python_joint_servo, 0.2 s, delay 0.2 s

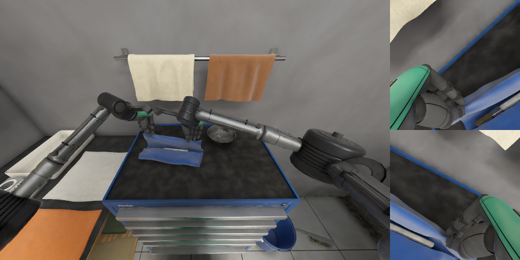R joints 75 18 -77 93 39 -89 82, 529 28 205, 1 8 -100, 98 -18 0, 0, tips 13 37 125, 20 52 126, 4 51 125, -13 47 121, -28 49 109. L joints 45 40 -32 99 47 -78 22, 564 202 206, -1 -8 -100, -98 20 -1, 0, tips 16 -38 125, 22 -52 126, 4 -51 125, -13 -47 122, -28 -49 109. Torso joints 359. Base. Head 0 36. Camera 101 0 578, 79 0 -61, 0 -100 0
right.servo_j([1.318, 0.315, -1.343, 1.632, 0.678, -1.556, 1.435])
right.gripper.move(0.000)
right.move_thumb(0.013, 0.037, 0.125)
right.move_index(0.020, 0.052, 0.126)
right.move_middle(0.004, 0.051, 0.125)
right.move_ring(-0.013, 0.047, 0.121)
right.move_little(-0.028, 0.049, 0.109)
left.servo_j([0.783, 0.702, -0.554, 1.721, 0.824, -1.361, 0.378])
left.gripper.move(0.000)
left.move_thumb(0.016, -0.038, 0.125)
left.move_index(0.022, -0.052, 0.126)
left.move_middle(0.004, -0.051, 0.125)
left.move_ring(-0.013, -0.047, 0.122)
left.move_little(-0.028, -0.049, 0.109)
torso.move(0.359)
base.move(0.000, 0.000, 0.000)
head.move(-0.001, 0.629)

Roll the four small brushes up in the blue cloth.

right.servo_j([1.304, 0.327, -1.346, 1.724, 0.662, -1.606, 1.481])
right.move_thumb(0.018, 0.063, 0.115)
right.move_index(0.019, 0.037, 0.120)
right.move_middle(0.004, 0.046, 0.123)
right.move_ring(-0.013, 0.046, 0.121)
left.servo_j([0.721, 0.760, -0.516, 1.825, 0.853, -1.380, 0.416])
left.gripper.move(0.001)
left.move_thumb(0.018, -0.063, 0.115)
left.move_index(0.020, -0.038, 0.121)
left.move_middle(0.005, -0.045, 0.122)
left.move_ring(-0.013, -0.048, 0.122)
head.move(-0.003, 0.629)
